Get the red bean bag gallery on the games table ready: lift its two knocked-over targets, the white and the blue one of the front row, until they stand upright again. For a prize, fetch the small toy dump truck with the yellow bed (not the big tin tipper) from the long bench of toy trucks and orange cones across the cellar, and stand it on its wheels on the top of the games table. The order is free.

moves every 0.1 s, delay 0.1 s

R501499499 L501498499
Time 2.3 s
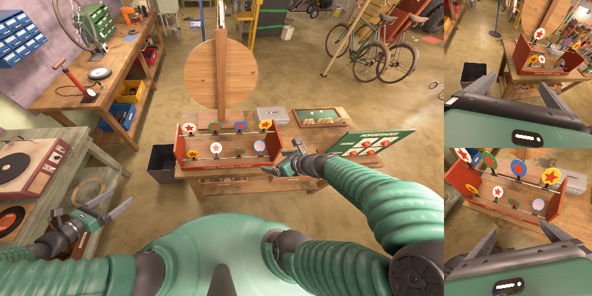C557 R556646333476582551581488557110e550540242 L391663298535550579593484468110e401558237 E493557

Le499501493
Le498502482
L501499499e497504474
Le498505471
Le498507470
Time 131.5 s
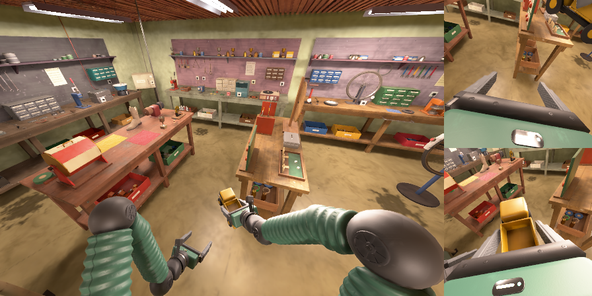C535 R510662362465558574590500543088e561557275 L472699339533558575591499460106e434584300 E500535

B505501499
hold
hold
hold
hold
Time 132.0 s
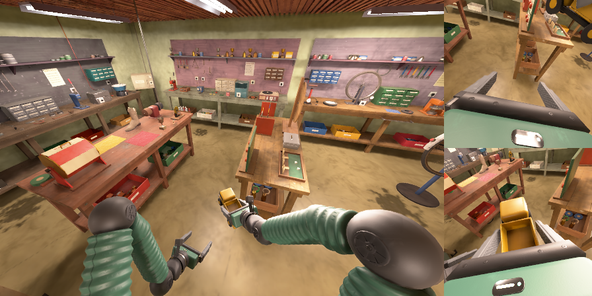C535 R510661362465557574590500543088e560557276 L472699340533557575592500460106e434584301 E500535

hold
B501500500
B506499498
B515497495
B523495492
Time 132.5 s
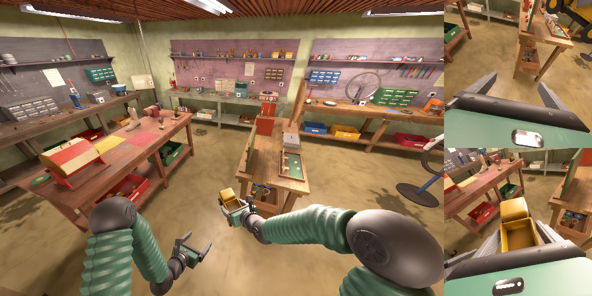C535 R510661363465557574590500543088e561558279 L473699341533557575592500460106e434584304 E500535

B531493489
B539491487
B546489485
B552488483
B557487481
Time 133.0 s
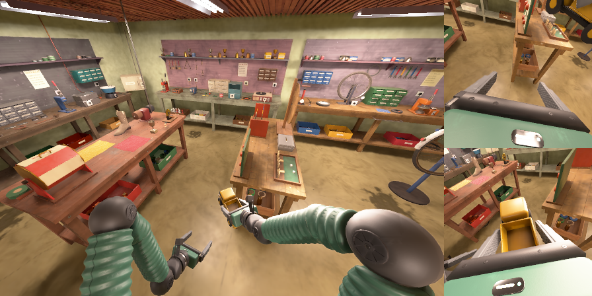C535 R511661363465557574590500543088e562558280 L473699341533557575592499460106e436584305 E500535

B561486479
B564486478
B567485477
B568484477
B568484477
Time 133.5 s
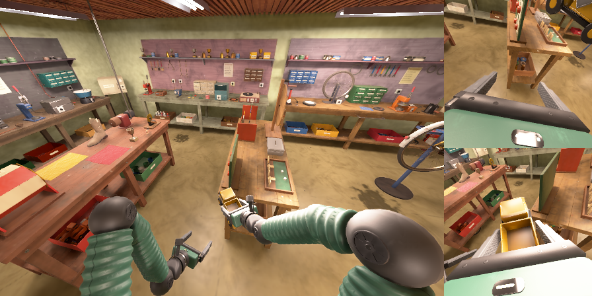C535 R510661363465557574590500543088e562557280 L473699340533557575592499460106e436584305 E500535

B566485477
B564485478
B561486480
B557487481
B552488482
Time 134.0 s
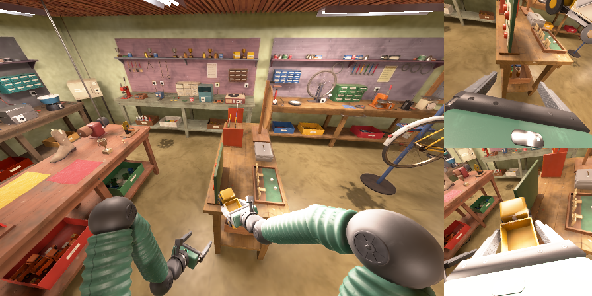C535 R510662362465557574590500543088e560557275 L472699340533558575592499460106e434584300 E500535

B546490484
B539491487
B532493489
B524495492
B515497495
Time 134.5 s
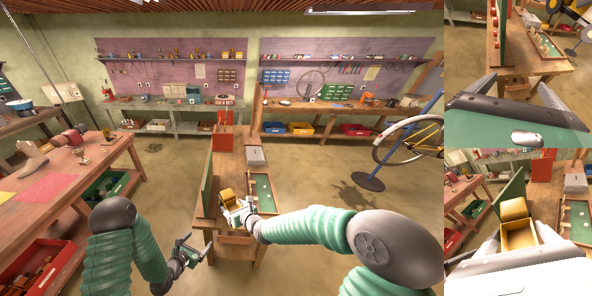C535 R510662362465557574590500543088e560557275 L472699339533558575592500460106e433584301 E500535

B507498498
hold
hold
hold
hold
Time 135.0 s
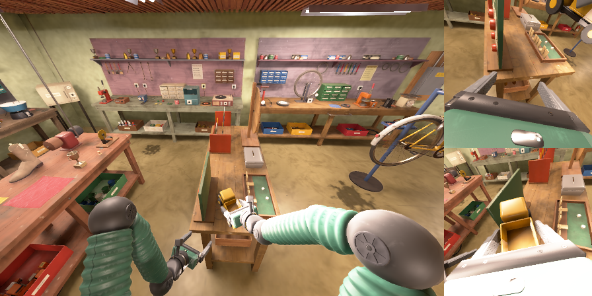C535 R510661362465557574590500543088e560557276 L472699340533557575592500460106e433584301 E500535

hold
hold
hold
hold
R501506505500503500500
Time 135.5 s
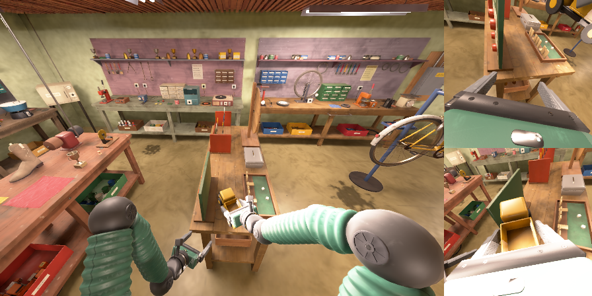C535 R510661362465557574590500543088e560557276 L472699340533558575592499460106e433584301 E500535

R501517514498506500500e501516524
R502529524497509500500e497524535
R503536530497511499500
R503540532496512499500
R503540531496512499500
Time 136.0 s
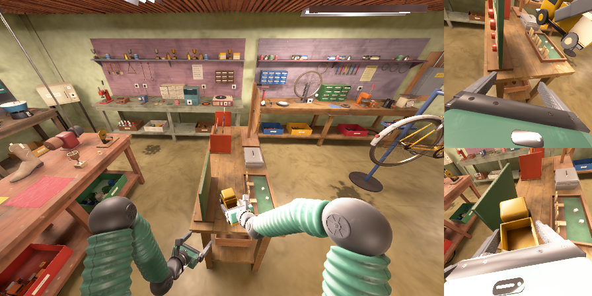C535 R511673372474560575595501532088e558566289 L472699340533558575592500460106e433584301 E500535

R503540531496513499500
R504540531496513499500
R503541531497512499500
R503541530497512499500e471542522
R503540527497510500500e472542518
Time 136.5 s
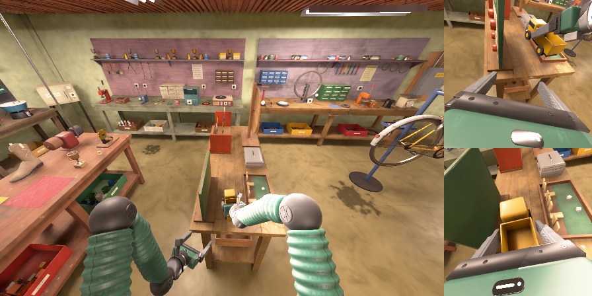C535 R512698391494567574600500508088e543590307 L472699340533558575592500460106e434584301 E500535

R502537523498508500500e478541514
R502535517499505500500e485541512
R502533513500504500500e489540510
R502533510
R501533507
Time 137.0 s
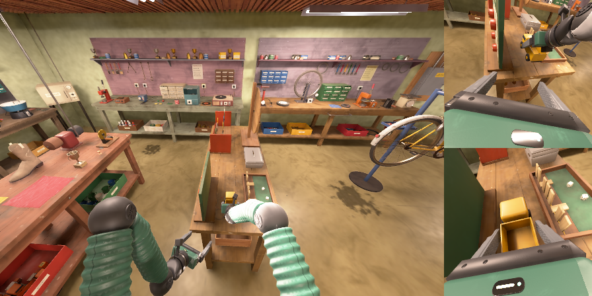C535 R513719402503570572600500496088e535610313 L472699340533558575592499460106e434584301 E500535

R500527505
R500519504
R501509501
R501501499
hold
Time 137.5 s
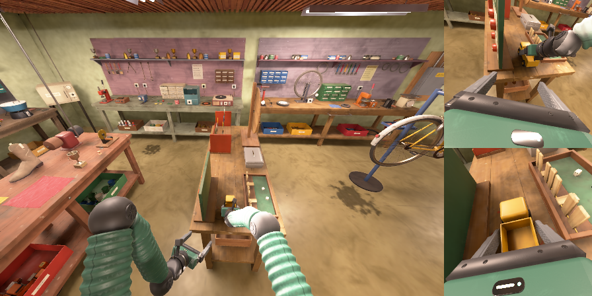C535 R513731404503569572600500496088e535621313 L472699340533558575592499460106e434584300 E500535

hold
hold
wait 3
R502497498
hold
hold
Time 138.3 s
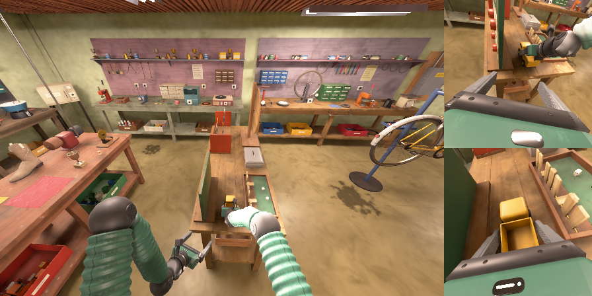C535 R513730405503569572600500496088e535621314 L472699340533557575592499460106e434584301 E500535

hold
R500499499
R500501499
R501503498
R501504498
R501504498
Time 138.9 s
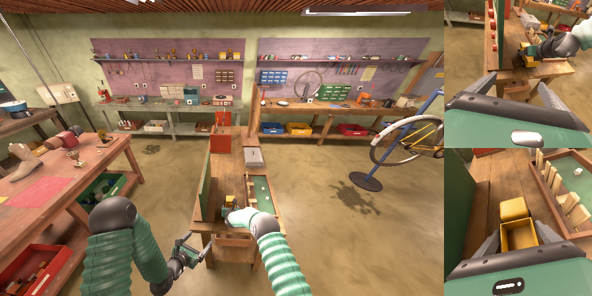C535 R513732405503569572600500496088e535622314 L472699340533558575592499460106e434584301 E500535

R501497498
R501497498
hold
hold
hold
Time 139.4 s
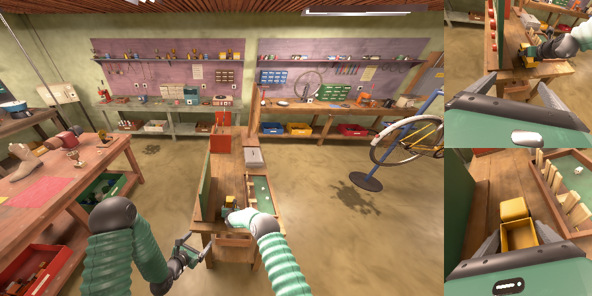C535 R513732405502569572600500496088e535622314 L472699340533558575592499460106e434584301 E500535

hold
R501497498500500500522
R501498499
hold
hold
hold
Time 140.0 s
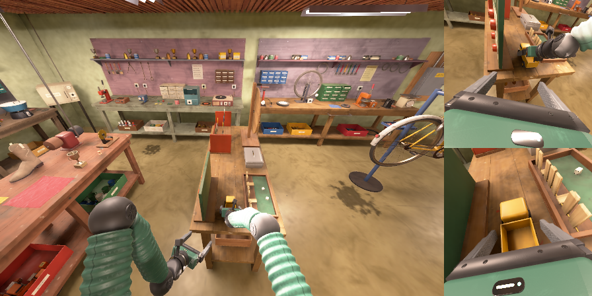C535 R513732405503569572600500496110e535622314 L472699340533557575592499460106e434584301 E500535

R500494494
R500488488
R500479480
R500472474
R500467469
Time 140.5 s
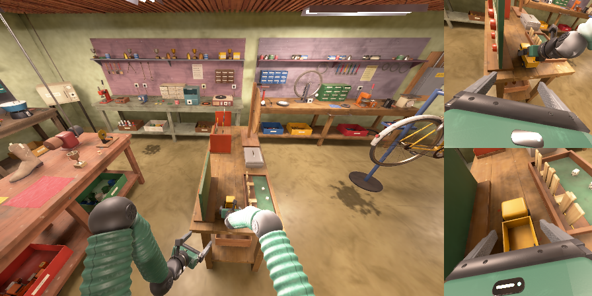C535 R513726399502569572600500496110e538612313 L472699340533557575591499460106e434584301 E500535

R500464468
R500462468
R500461469e499458485
R499463471
R499466473
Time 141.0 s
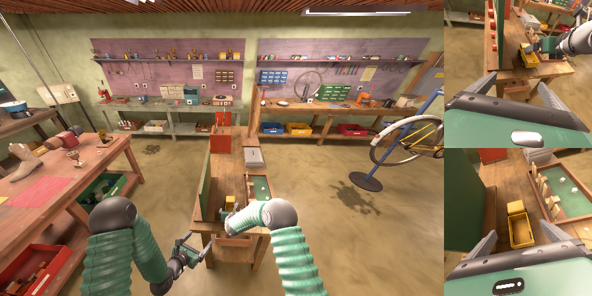C535 R513708383502569572600500497110e539590307 L472699340533557575591499460106e434584301 E500535

R500473478
R501480484
R500488491
hold
hold
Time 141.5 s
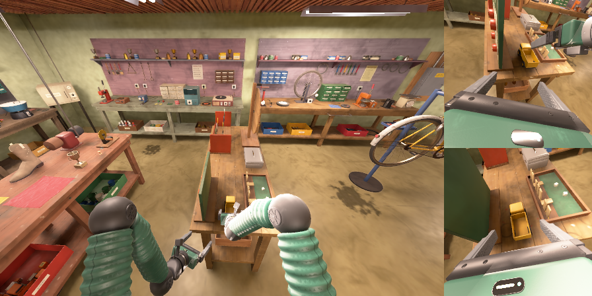C535 R512698375502569572600500496110e540582302 L472699340533557575591499460106e434584301 E500535

hold
hold
hold
hold
hold
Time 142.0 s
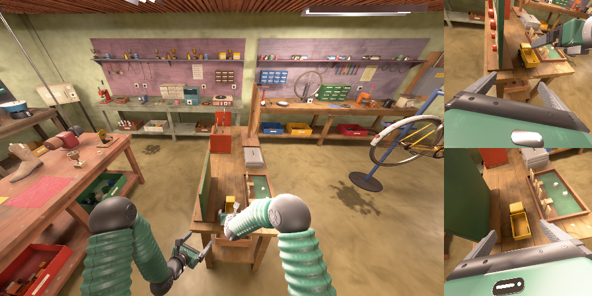C535 R512698375503569572600500496110e540582302 L472699340533557575592499460106e434584301 E500535

hold
hold
hold
hold
hold
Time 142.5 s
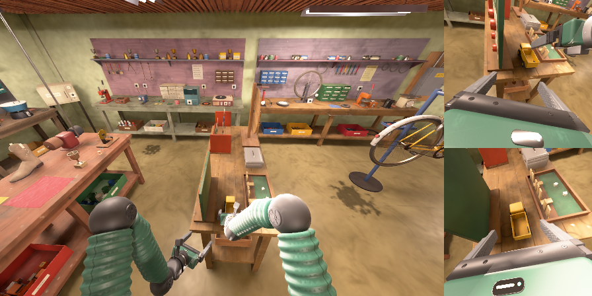C535 R512698375503569572600500496110e540582302 L472699340533557575592499460106e434584301 E500535

done
